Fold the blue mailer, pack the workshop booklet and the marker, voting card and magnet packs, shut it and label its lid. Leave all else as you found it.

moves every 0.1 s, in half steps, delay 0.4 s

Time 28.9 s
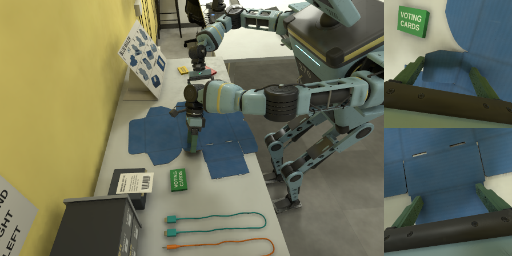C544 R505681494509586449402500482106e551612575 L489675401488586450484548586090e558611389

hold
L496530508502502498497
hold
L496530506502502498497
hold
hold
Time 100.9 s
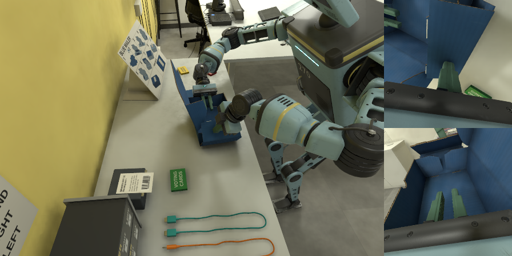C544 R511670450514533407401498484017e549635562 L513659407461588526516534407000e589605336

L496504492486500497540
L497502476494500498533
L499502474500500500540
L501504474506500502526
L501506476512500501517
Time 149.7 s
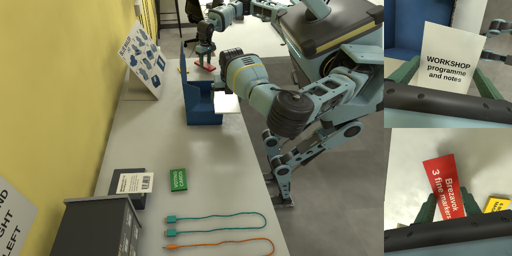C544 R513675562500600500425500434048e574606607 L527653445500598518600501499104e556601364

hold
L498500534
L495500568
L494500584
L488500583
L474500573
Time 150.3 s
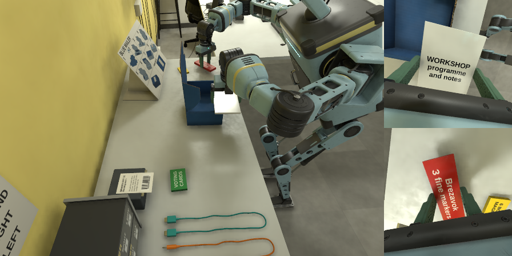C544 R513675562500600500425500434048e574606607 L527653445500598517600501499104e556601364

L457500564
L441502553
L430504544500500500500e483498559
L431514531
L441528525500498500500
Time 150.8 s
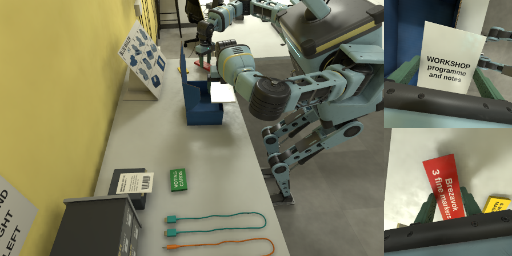C544 R513675562500600500425500434048e574606607 L523654465500599517600500499104e546601382

L465546514
L486558505
L498564500502500502500
L502564500
L502564500
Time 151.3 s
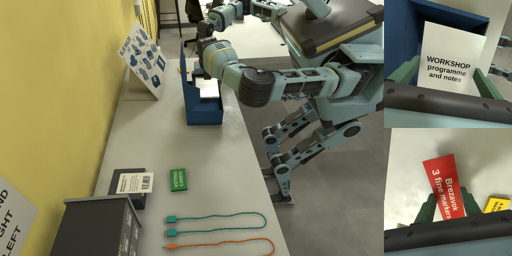C544 R513675562500600500425500434048e574606607 L507657476500599517600500500104e542603398

L500560500
L500542500
L500524500
L500514500
L502514500
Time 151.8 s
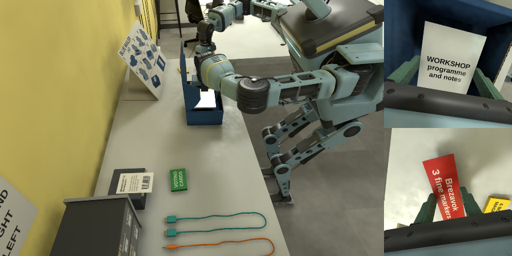C544 R513675562500600500425500434048e574606607 L505674476500599517600500500104e541612399

hold
hold
hold
L498500500500500500514
R500498500 L496498500500500498505
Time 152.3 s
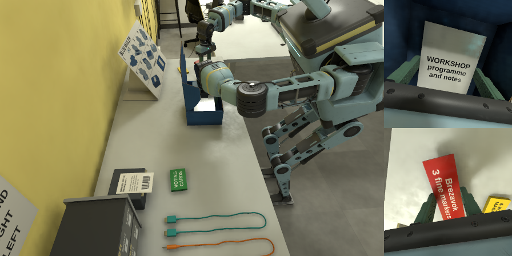C544 R513675562500600500425500434048e574606607 L505681476500599517600501500104e542616400

R500486500 L498494500
R500470498500496500500 L498482500500500500500
R499452486500476500500 L500448498
R499438472500456500500 L502414498
R499444450500446500500 L502398498
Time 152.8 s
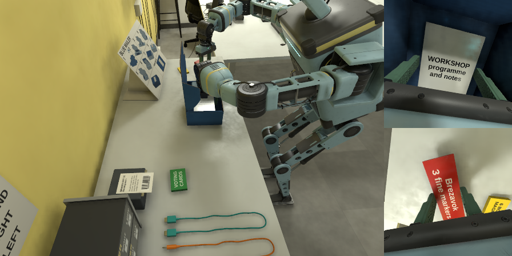C544 R513675562500600500425500434048e574606607 L505681476500599517600500500109e542616400

R499456434500444500500 L510404496e501442490
R500466426500444500500 L545434476496500500500
R498468422500444500500 L584464452492498500500
R500470422500444500500e460480460 L597480431490498501500
R498472420500448500500e462478458 L588484417490498499500
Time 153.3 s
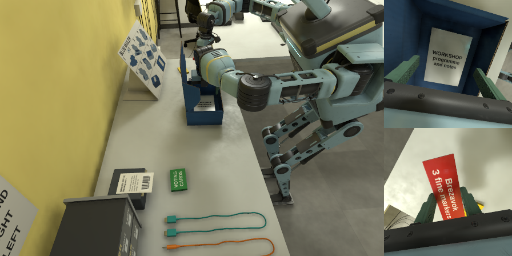C544 R513662554500600500450500413048e572602605 L505662476500598518600500500109e541608399

R494484418500468500500e457486450 L563490401490498499500
R490496414e453494440 L536494388490498499500
R488502413e455500438 L518500381490498497500
R486500413e459496436 L504500378490498499500
R486502415e461498432 L498502376490498499500
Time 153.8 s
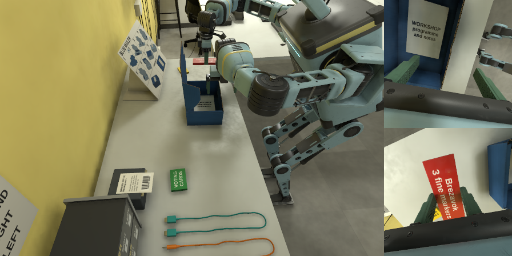C544 R512654533500600500498500400048e561597595 L526653460499599511600501502109e546599383

R486502415e464498430 L494502378490498499500
R488504413e468502429 L482508383488498499500
R488502415e472500427 L464514390488498501500
R488512419e474506423 L445522399490496501500
R486522423e480512431 L429528409490496499500
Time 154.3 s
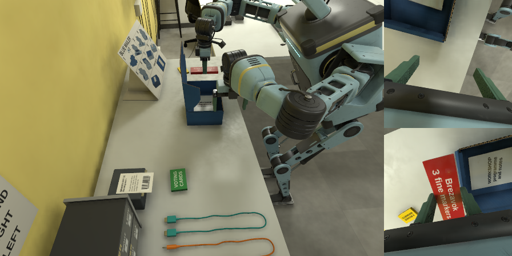C544 R509654509501600500499500400048e549596577 L529653428500600502600500504109e560598359

R491548446e486528451 L416534420490498499500
R495572474e491540472 L408536429490498501500
R498584492498498502500e496542490 L406536433490498501500
R498582500e498540496 L404538433490498501500
R500558502 L404538433490498501500
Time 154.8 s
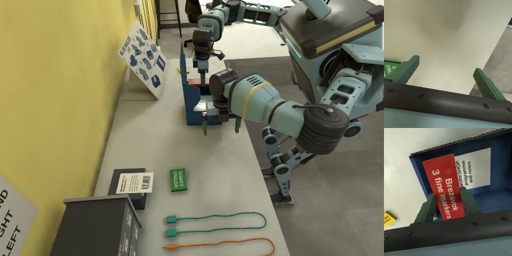C544 R506658487501600500499500400048e542597557 L516658400501600493600499506109e570601349

R500530500 L406538433490498503500
R500514500 L417534442492498502500
R502512500 L427530450492498502500
R502510500 L438526459494500502500
R500506500 L463514478
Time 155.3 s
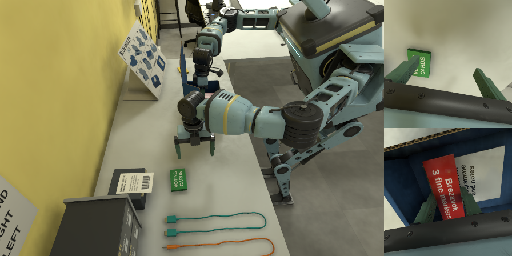C544 R505677485500600500500500400048e540607553 L492668380503599484600499508109e562604357

L486504495
R500500500500500500500 L496500502
hold
hold
R500500500500500500514 L500502498500500500479
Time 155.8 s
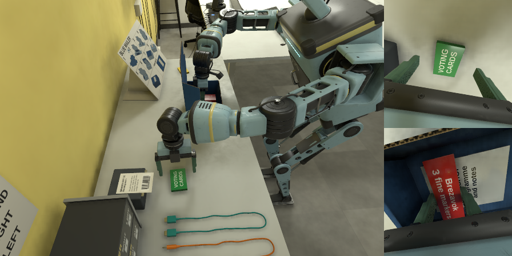C544 R505679485500600500500500400048e540609553 L477674369502598480600500509109e552610370

L501518478500498500500
L502536462500494500476
R500496500 L502542470
R500484500 L499534490
R500452500 L500518502
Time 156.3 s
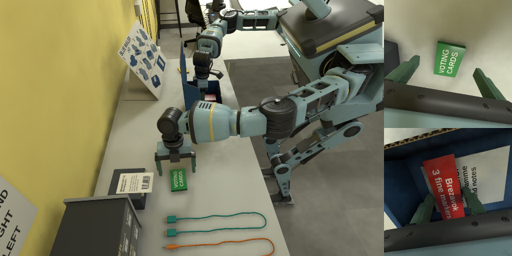C544 R505679485500600500500500400062e540609553 L477674368502598480600500509101e552610370

R504424500 L500506502500500500464
R510408499 L500502500
R516412509500504500516
R527434551500520500500 L502502500
R533458594500536498500e531470597
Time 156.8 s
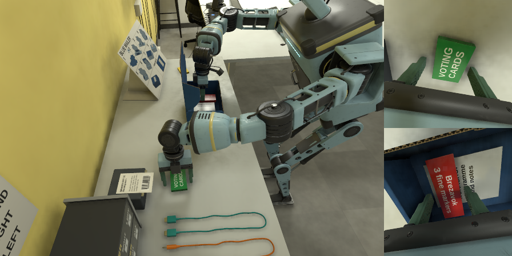C544 R505672485500600500500500400062e540607553 L477682364502598479599500512077e552614371

R528476621500544498500e542478610
R518486625500546498500e550488610
R508492628500548498500e555496599
R500498628502548498500
R488506627502546500500
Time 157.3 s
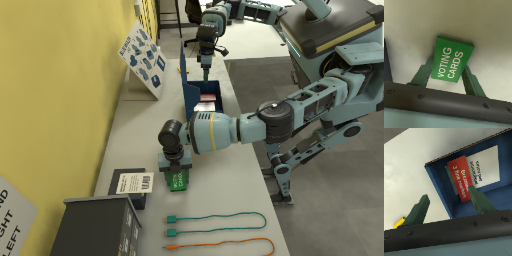C544 R512654499500600500482500402078e544596566 L477682363502598480599500512057e552614371

R474516621502546500500
R452530611500548500500
R431542594500546500500
R416554574502544500500e483520485
R405560561502546500500e464524464
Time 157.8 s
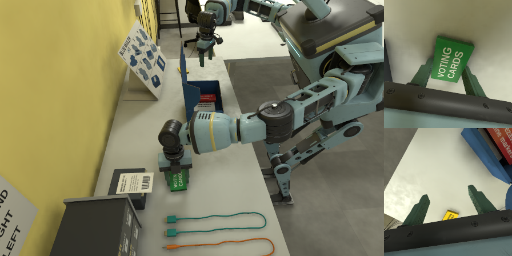C544 R511654533500600500442500419078e559596592 L477682364502598480599500512057e552614371

R404560551502544500500e455528450
R410558547500540500500
R437538531500528502500
hold
R494500498
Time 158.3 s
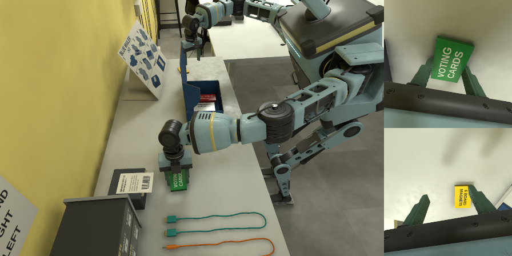C544 R491666555501600500413501451078e559602593 L477682364502598480599500512057e552615371

hold
R498502498502500502503
R494518500 L500492500
R488538501500498500491 L500476500500502500500
R490544501 L500444502500522500500
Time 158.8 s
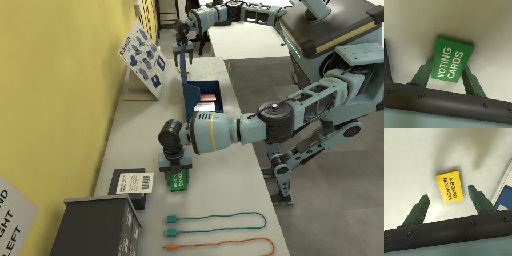C544 R481673560500600500406500466078e553607585 L477682364502598480599500512057e552615371

R496536500 L504418506500548500500
R500522500 L521418521500560500500
R500510500500500500464 L544440540500558500500
L561460553500560500500
L567470559500562500500
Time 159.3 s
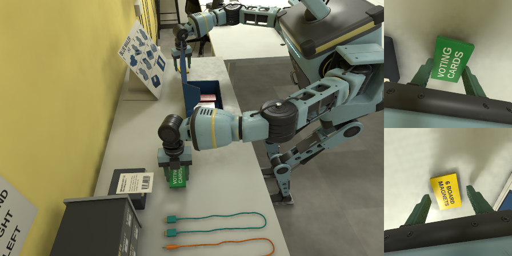C544 R479680560500600500406500465072e551610583 L477674364500598479600500500057e553612369

L571478564502564500500
L573482566502564500500
L573484566502564500500
L573484566500564498500
L574484568500564498500
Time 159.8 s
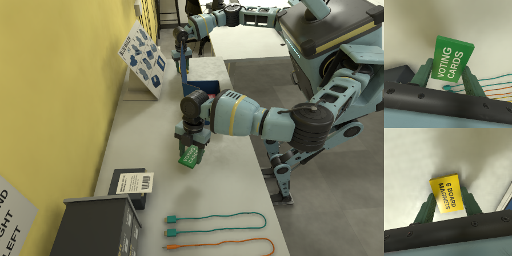C544 R479682560500600500406500465049e551612582 L491661376488598482584500446057e565603354

L574484568502564498500
L575484566502564498500
L573484566500564500500
L556488575500548500500
L526494589502522498500
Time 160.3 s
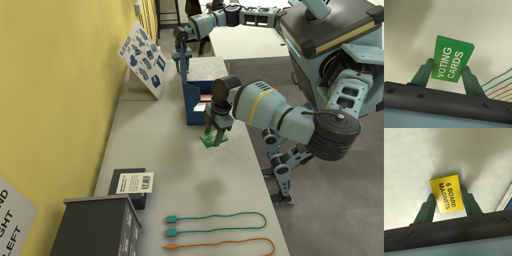C544 R479682560500600500406500465049e551612582 L510657395480598491538500408057e575602345

L505500600e431490554
L499502600e427484566
L501500600
L503500600
L499502600
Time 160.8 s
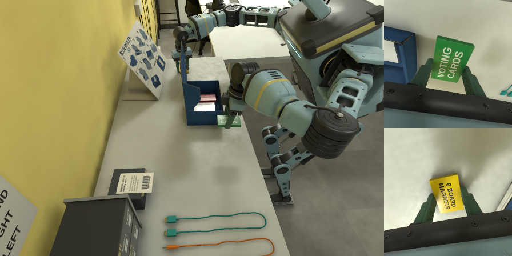C544 R479682560500600500406500465049e551612582 L524654416479598500499500400057e574601346

L495500598
L476500589
L452502579
L433506567e468500574
L423510560e473504569
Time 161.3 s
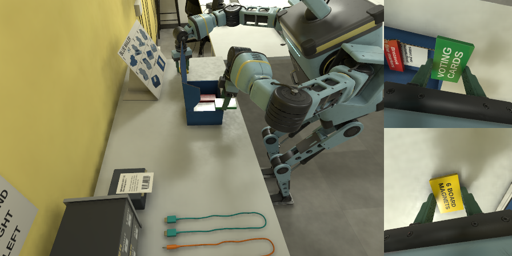C544 R479682560500600500406500465049e551611582 L523654443479598500499500400057e555599366

L430530548e479518559
L451562530502500500500e486532541
L471586513e491544524
L484594503
L494578498
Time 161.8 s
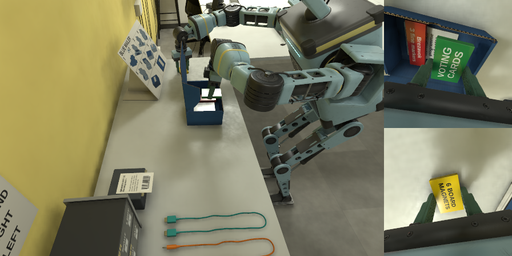C544 R479682560500600500406500465049e551612582 L508656463479598500500500400057e544599388

L498544498
L500522500
L500516500
L500512498
hold
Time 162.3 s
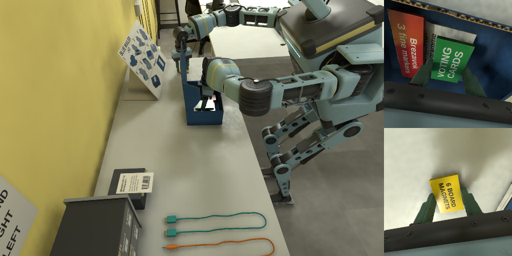C544 R479682560500600500406500465049e551612582 L502676465479598500499500400057e542610394

hold
hold
R500486500 L500500500500500500514
R500468500500496500500 L500498500
R502440498500474500500 L500494500
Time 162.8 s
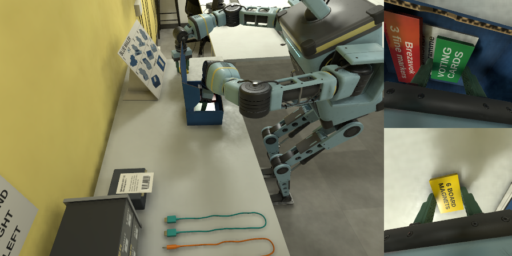C544 R479682560500600500406500465049e551612582 L502679465479598500499500400057e542612395

R510418492500450500500 L500484500
R529422473500438500500 L502454500
R550438455500436500500 L504424500
R563456445500436500500 L510410499
R569466438498436498500e519474523 L520416497498496500479
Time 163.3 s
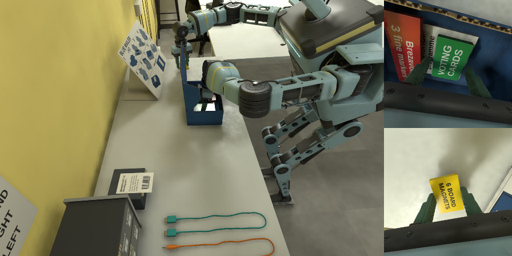C544 R479673560500600500412500453049e552608583 L502678465479598500499500400071e542612395

R571472434498434498500 L536440492500474496500
R571474434500434498500 L551466485499448490500
R573476434500436498500 L559476481501436488500
R567476435500440498500 L559478481501434488500
R540486424500462500500 L557476477503434488500e509480478
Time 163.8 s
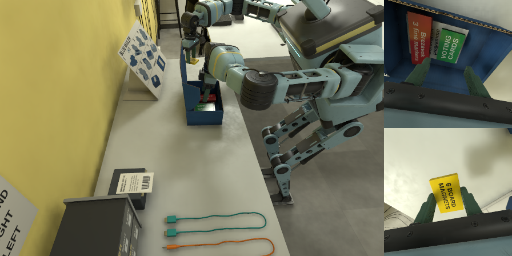C544 R494659547500600500454500411049e557600590 L505658465479598500503500400061e543602393

R511498409 L553474471505434490500e512482467
R497502402 L542472460506436492500e516490457
R495502404 L532472452508436492500e521490447
R495500406498500500500 L521468449510434492500
R497500406 L511468445510434494500
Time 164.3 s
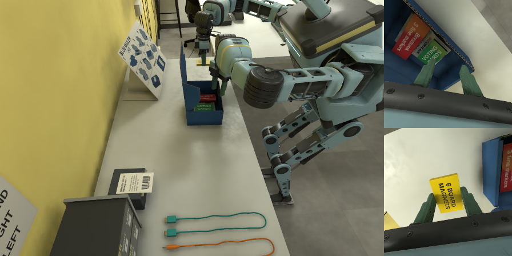C544 R509654528499600501500501400049e558596590 L521651460491599494558501419050e544598389

R495502406 L503470442508436496500
R495502406e472496419 L499470440510436496500
R495502406e476494415 L499470440510436497500
R497500406 L499470442510436499500
R497502406 L499470444510434501500e549492441
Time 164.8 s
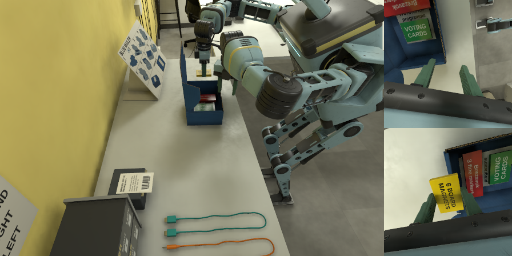C544 R508654502500600500500500400049e547596572 L528643447499600501594501467050e551595375

R495506410 L495468444510434501500e551488445
R494532424 L491466446510436503500e548492454
R493558444 L484464451508436506500e540492464
R492578470 L472460459508436506500e529486479
R492584492 L460458468508436508500
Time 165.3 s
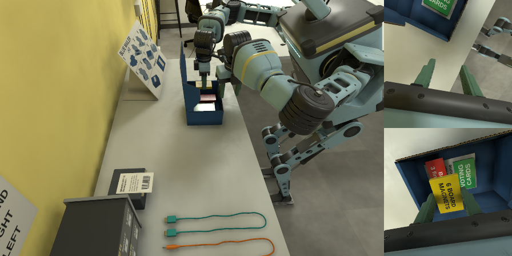C544 R507655477500600500500500400049e541596549 L527635431496599510596501528050e562593358

R496562502 L455460478506436508500
R498530502 L451458486504436510500
R500516500 L449458491504434510500
R500516500 L453462490504440510500
L470476494502462506500
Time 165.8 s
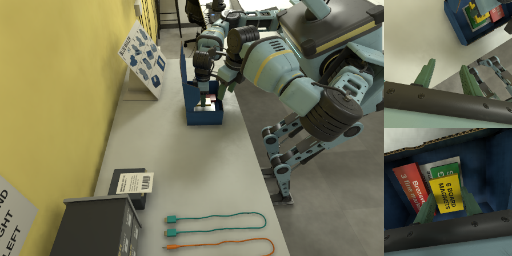C544 R505672467500600500500500400049e539605535 L521624419483598514564500577050e572590350

hold
hold
hold
hold
R500500500500500500514
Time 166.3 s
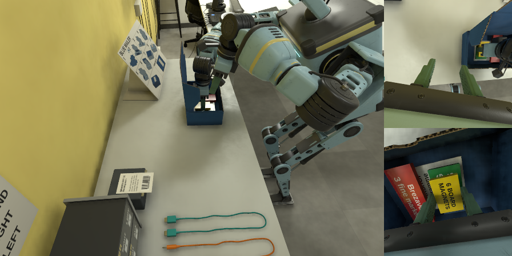C544 R505676467500600500500500400049e539608535 L510615417472596507521499598050e570585353

hold
hold
hold
hold
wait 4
R500494500
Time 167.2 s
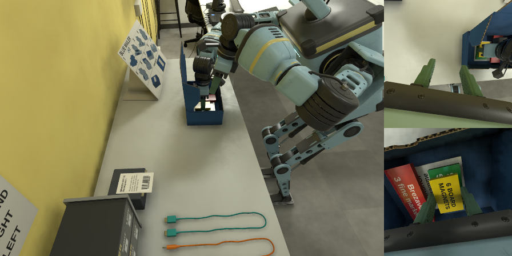C544 R505676467500600500500500400054e539608535 L510616417472596506521500598050e569585354

R500486500
R500460502
R502434502
R510422499
R516426507500504498500
R518444549496526496500
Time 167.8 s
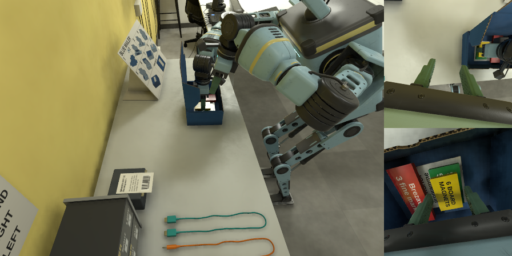C544 R505674467500600500500500400063e539607535 L510616417472596506521500598050e569585354

R519464595494548492500 L496500504
R518474617492558490500e518482627 L485502527e485488519
R516472619491558488500e530484627 L474502547
R512464618491560488500e540484622 L471502556
R508454612492560490500 L469502556500498500500
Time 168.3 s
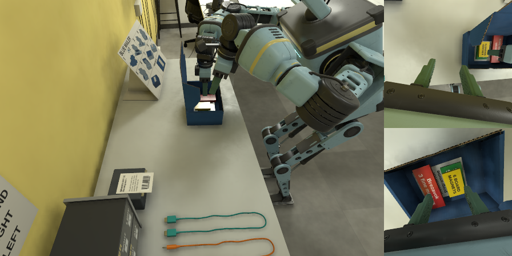C544 R508656474501600498487498401063e540598542 L510616416472596507521499598050e569585354

R497438602492560490500 L469502556
R487426593491558488500 L469504556
R472414580492558490500 L469504556
R459410564492560490500 L471502552
R437418529492560490500e499468486 L482502531
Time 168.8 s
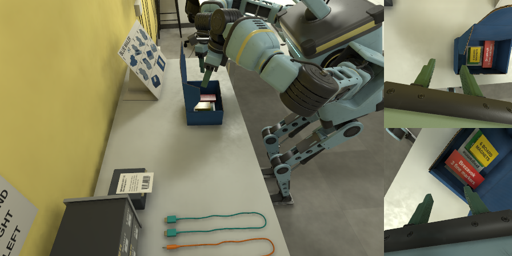C544 R511646505505599487437494423063e548593575 L503616429472596506521500598050e562582363

R416432492492558490500e475464445 L495500510
R402448461494558490500
R405462449494554492500
R440480465496534496500
hold
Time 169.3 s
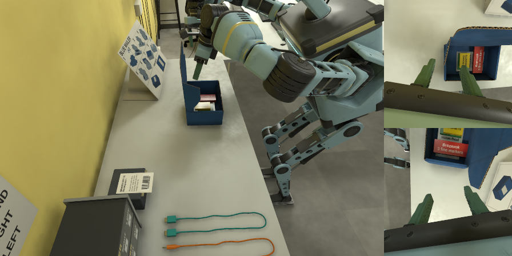C544 R500623520504597475405496469063e556587585 L496617441472596506521500598050e554581375

R498502500
hold
R498508496500500500487 L496506498
R497536490500500496500 L484534501500494496500
R497568484500500492481 L472566505500490492490
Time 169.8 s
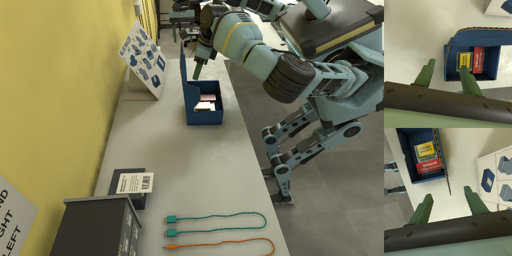C544 R484616512501596471400501500063e548582568 L496617441472596506521500598050e554581375

R499582480 L470580508500494492500
R501576480500500498460 L476576505500498498460
R503558484 L486558503500500500460
R503538488500502500500 L492538502
R504518492500508500500 L496520500
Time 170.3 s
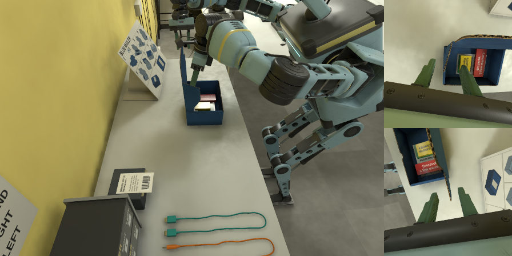C544 R484626510504595470400504500040e547586567 L493626441475597505516500599042e552585377

R504512496500516500500
R506510496502528500500 L498512502
R508510494502542500500e513484523 L498512502500500498500
R516510491502558504500 L502512502500500502500
R522510491502570508500 L508514502500502506500e505498490
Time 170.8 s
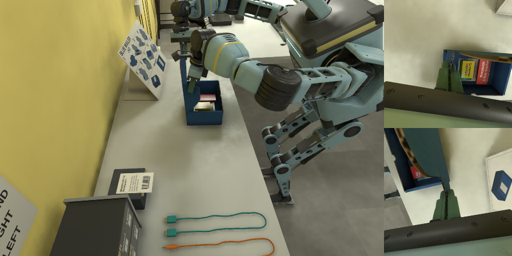C544 R485636507503596471400504504002e546592567 L490636442475597504516500599002e550591378

R519510487500576506500
R515510485500578500500
R511510483500578498500 L502510502500500498500
R511510483498578502500e503464482 L506512502500500500500
R513512483498576506500e503460476 L510512501500502504500
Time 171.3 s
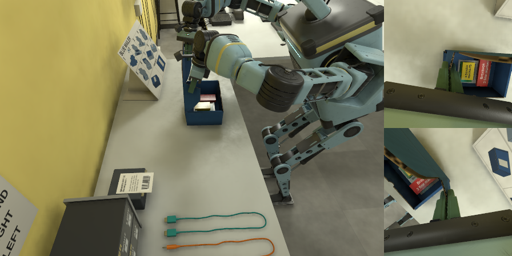C544 R489636506484596475414499552002e550587575 L490636442470595504516501599002e550590377

R515512483497572510500 L512514501501498510500
R517514485495564514500 L516514505503484514500
R519516489493554518500 L520516509505470518500
R522520493493540524500 L524520507507468524500
R526522497494528530500 L530522504506474530500
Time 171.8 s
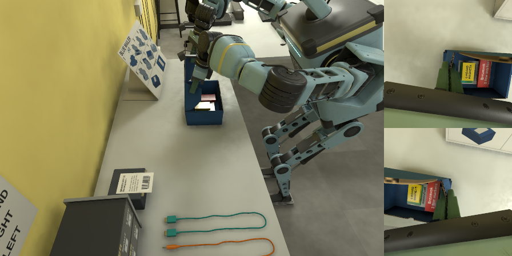C544 R493636502467594491469498595002e552578573 L492637442465594504515501599002e551590375

R528526499496516532500 L530524500506486532500
R528526503500506532500 L530526498504494532500
R526528503500502532500e494506490 L528526499502498532500
R524528503500502530500e489510483 L526526497502500532500
R520526503499502526500e485518481 L522524497503500528500
